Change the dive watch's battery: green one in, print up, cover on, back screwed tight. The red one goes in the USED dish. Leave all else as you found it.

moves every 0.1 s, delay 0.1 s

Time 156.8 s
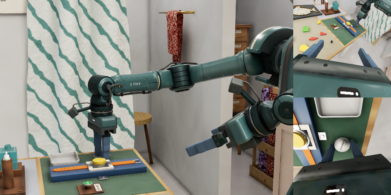C511 R465609567499600500452500588054e527554611 L528570479429547552556493583110e618592423

hold
R500497499
R500487500
R500475499500500500487
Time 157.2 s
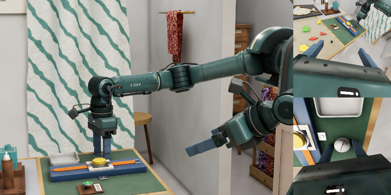C511 R465608567499600500452500588060e526553611 L528570479429547552556493583110e618592423

R501468493498501504500
R501470484496502508500
R500479475495504512500
R499489469493506515500
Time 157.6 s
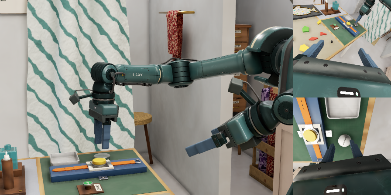C511 R465596563491600496454499589047e527550614 L528569479429547552556493583110e618592423

R499496466493506516500
R499498466493506516500
R500499465492505517500
R500501468493505516500
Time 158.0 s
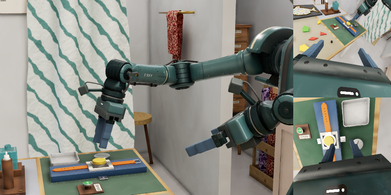C511 R465594549467594488463499593047e528554614 L528570479429547552556493583110e618592423

R500504476494504513500
R499506484496503508500
R499505492498501504500
hold
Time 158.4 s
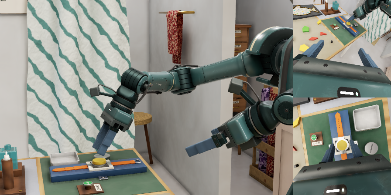C511 R465596539452586484468500595047e528557613 L528570479429547552556493583110e618592423

hold
hold
R500506500
R499512501
R499513501
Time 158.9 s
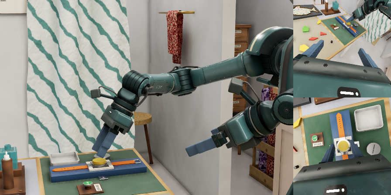C511 R465597539452586483467500595047e529558613 L528570479429547552556493583110e618592423

R500510500
R500506499
R500502500
hold
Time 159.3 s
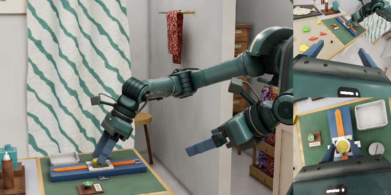C511 R465601539452586483467500595047e529559613 L528570479429547552556493583110e618592423

R500500500500500500483
R500500500
hold
hold
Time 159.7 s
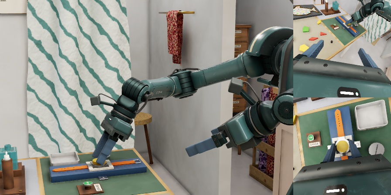C511 R465601539452586483467500595036e529559613 L528570479429547552556493583110e618592423

hold
hold
R501492499500500500490
R502485496
R508485483500496500500
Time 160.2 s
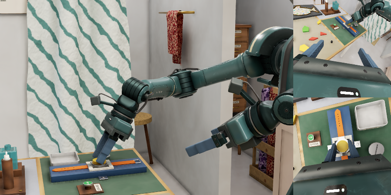C511 R465599539451586483467500595036e529558613 L528570479429547552556493583110e618592423

R515492468500493500500
R520497457501490500500
R522501453500489500500
R519511462500491500500
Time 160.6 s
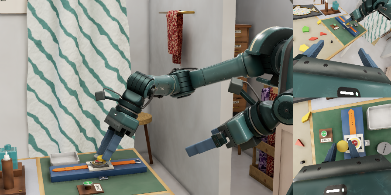C511 R471596525454586478457500590036e526559604 L528570479429547552556493583110e618592423

R514521472500494500500
R507526486500497500500
R502523495
R501518500
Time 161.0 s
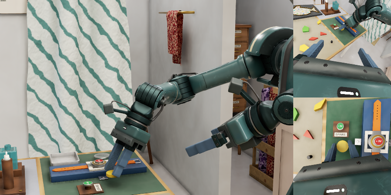C511 R477604515456586475450500587036e526563599 L528570479429547552556493583110e618592423

R500511500500500500511
R500506500
hold
hold
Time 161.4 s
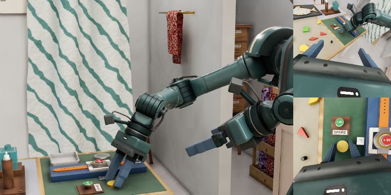C511 R477608515456586475450500587047e527565599 L528570479429547552556493583110e618592423

hold
hold
R500488500
R500477501500500500486
R498469505500501500500
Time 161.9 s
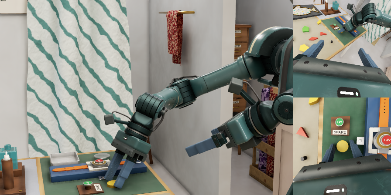C511 R476605515455586475450500587046e526563599 L528570479429547552556493583110e618592423

R494470512500502500500
R488477525499506500500
R482487538499509501500
R480496543500510501500
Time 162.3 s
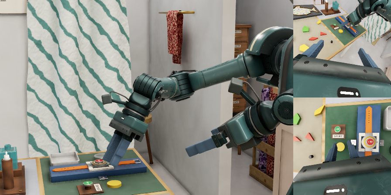C511 R473594523454586477456500590033e526559606 L528570479429547552556493583110e618592423

R480500542500510501500
R485505532500508501500
R490508521500505501500
R495507510500502500500
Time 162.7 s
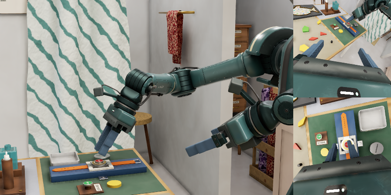C511 R466595538450585483467500594033e529558613 L528570480429547552556493583110e618592423

hold
hold
hold
hold
R499506499
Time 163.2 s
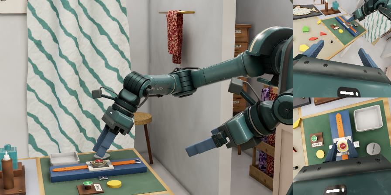C511 R465596539450585483468500595033e529559613 L528570479429547552556493583110e618592423

R499511499
R500512499
R500509499
hold
